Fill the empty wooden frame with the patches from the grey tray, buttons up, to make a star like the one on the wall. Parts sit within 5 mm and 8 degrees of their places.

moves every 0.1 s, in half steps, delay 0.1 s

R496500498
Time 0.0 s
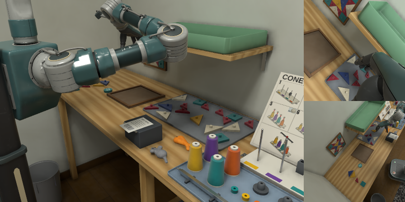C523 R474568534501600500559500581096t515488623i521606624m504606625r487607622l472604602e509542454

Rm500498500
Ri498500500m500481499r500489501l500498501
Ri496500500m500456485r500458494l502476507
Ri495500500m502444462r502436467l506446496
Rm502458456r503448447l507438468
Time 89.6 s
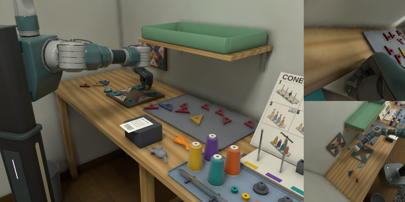C523 R488638613500600500594500467001t516534624i516557625m506544567r490542559l478540554e481572540

R498502496
hold
hold
hold
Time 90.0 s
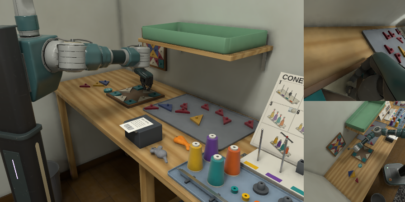C523 R488639612500600500594500466002t516534624i516557625m506544567r490542559l478540554e481573540

Rt501503499i500498499
Rt500501500i500499500
Rt500499500i500501500
Rt500498500i500502500
Rt500498500i500503500
Rt500497500i499503500
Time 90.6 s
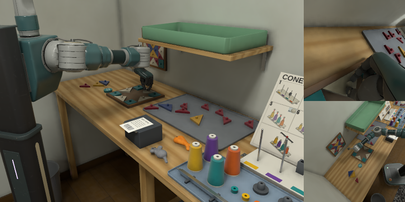C523 R489639612500600500594500466004t515532625i516558625m506544567r490542559l478540554e481573540

Rt500495500i499506500m500500502r500500502l500500502
Rr500499504l501499503
Rt500498500i499504500m500501503r500499505
Rm500500502r500499503l501499503
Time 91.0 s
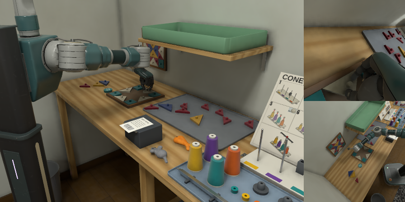C523 R489639612500600500594500466012t515527625i516564625m506544569r490541562l478540556e481573540

R498492496i500501500m500500502r500500502e496496502
R500476494500498500500m500500502r500500502l500500502e502488500
R513458481500488500500m500500502e525478480
R531450456500474500500m500500502e556474444
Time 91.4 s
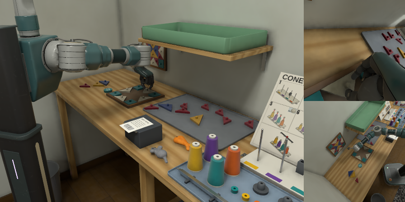C523 R489636612500600500594500467012t515527625i515565625m507544572r490540565l479539559e481571540

R555460430500458500500e580472410
R572486411500446500500m500500502
R581504400500438498500
R585506396500434498500
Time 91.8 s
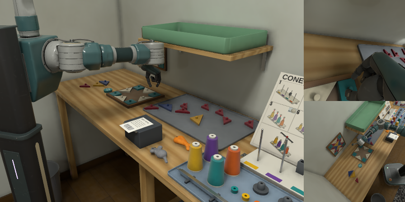C523 R501630598500600500600500497012t515527625i515566625m507544574r490540566l479539559e496565522

R585502394500434500500
R587500393500434500500
R585500396500434498500
R583500398500436498500
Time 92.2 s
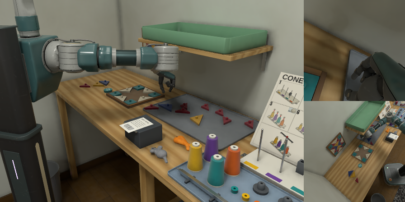C523 R516631580500600500593500537012t515527625i515566625m507544574r490540566l479539559e508563488

R575500406500442500500
R564500419500450500500
R550502438500460498500
R533504458500472498500
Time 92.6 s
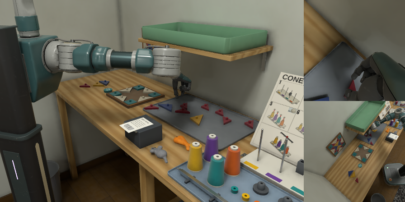C523 R533631559500600500568500573012t515527625i515566625m507544574r490540566l479539559e506560461

R518504475500484500500
hold
R498502496500498500500
hold
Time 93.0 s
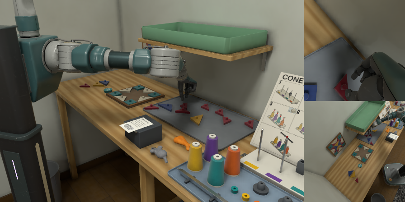C523 R537632555500600500560500580012t515527625i515566625m507544574r490540566l479539559e505559455

hold
R496512498
R498524498
R498532498
R496530500
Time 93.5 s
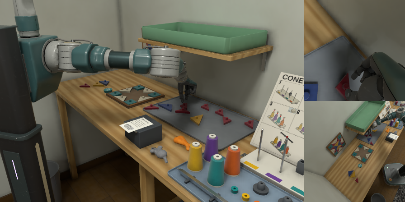C523 R538635555500600500560500580012t515527625i515566625m507544574r490540566l479539559e505559456

R494524498
R494516498
R496508498
hold
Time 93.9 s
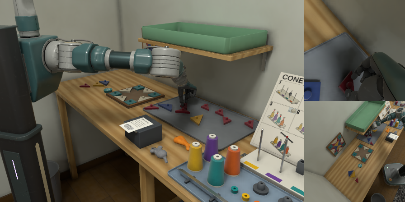C523 R537639555500600500560500580012t515527625i515566625m507544574r490540566l479539559e505559457

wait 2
Rt500506500i500496500
hold
Ri500495500
Rt500505500i500495500
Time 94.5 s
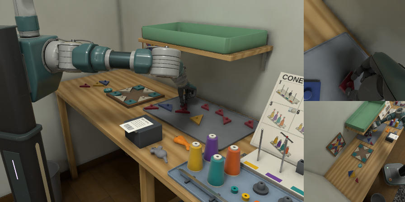C523 R537639555500600500560500580007t515531625i516563625m507544574r490540566l479539559e505559458

Rt500505500i501495500
Rt500505500i501495500
Rt500503499i500497499
Rt501507497i501493497m500500498r500500498l500500498
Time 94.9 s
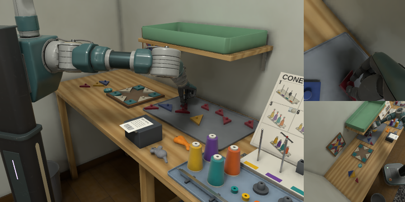C523 R537639555500600500560500580002t515535625i516559626m507544574r490540566l479539559e505559457

Rt501509497i501491497m500500497r500500497l501500497
Rt501510497
R494490498m500500497r500500497l501501497
R492474501i502491497m500500497r500500497
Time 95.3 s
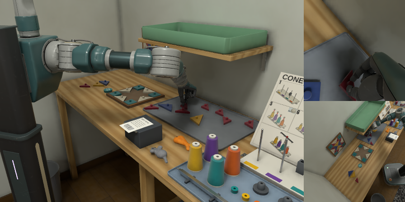C523 R537639555500600500560500580001t515536624i516558626m507544572r490540563l479539557e505559457

R481460515m500500497l500500498
R461458537m500500497r500500497l500500498
R434470561
R416484580i501491497m500500497r500501497l500501498e516510579
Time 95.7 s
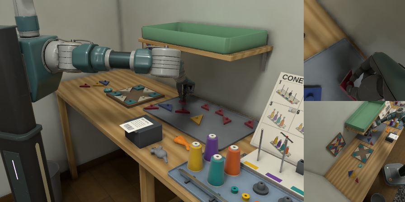C523 R534633558500600500561500580001t515536624i517558626m507544568r490540560l479540554e505559458

R406496591e515510597
R405500595m500500497r500501498l500501498e510510606
R404500593e504512608
R404500593m500500497r500501499l500501499e496512615
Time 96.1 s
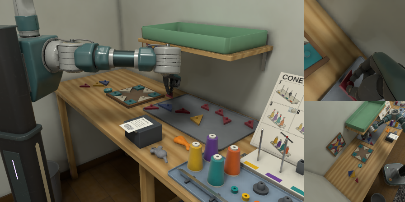C523 R518631576500600500560500580001t515536624i516558626m507544565r490541558l478541552e508561474

R404500593e488514617
R404500593e482514614
R404500591m500501500r499501499e474516612
R410498589502502500500e466512613
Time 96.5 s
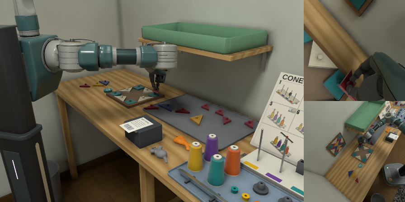C523 R499631595500600500560500580001t515536624i516558626m507544563r490542557l478542551e506563496

R417498578
R431498565
R447500548
R462502533
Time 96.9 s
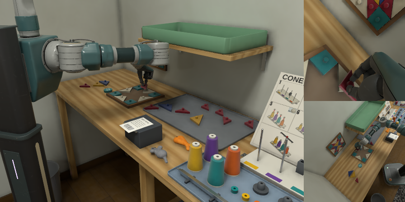C523 R483631612500600500561499579001t515536624i516558626m507545563r490543556l478542551e500564515

R477504518
R488502507
hold
hold
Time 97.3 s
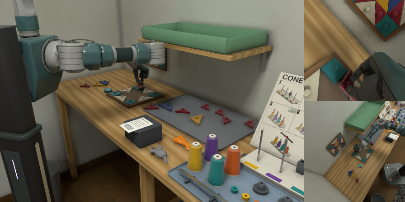C523 R478631617500600500561499579001t515536624i516558626m507545563r490543556l478542551e497565521

R498510496500504500500
R498522496500510500500
R498528496
R498526498
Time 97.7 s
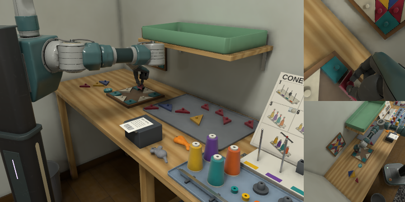C523 R478634616500600500564499577001t515536624i516558626m507545563r490543556l478542551e496566521

R498520498
R498516498
R500510504
R503504510
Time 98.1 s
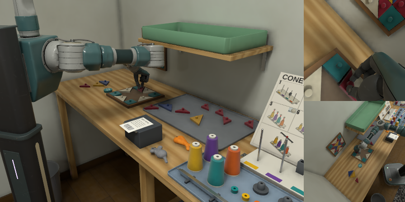C523 R479638616500600500565499576001t515536624i516558626m507545563r490543556l478542551e496568522

R503502508
R500504502
R498506498t502509497
hold
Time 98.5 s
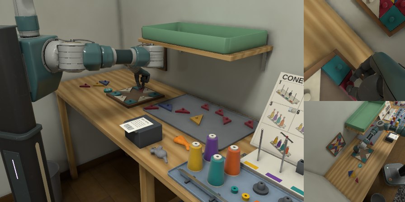C523 R480639618500600500565499576001t515536624i516558626m507545563r490543556l478542551e495569523

hold
hold
Rt501505499i500496499
Rt499500500i500500501
Rt500499500i500501500
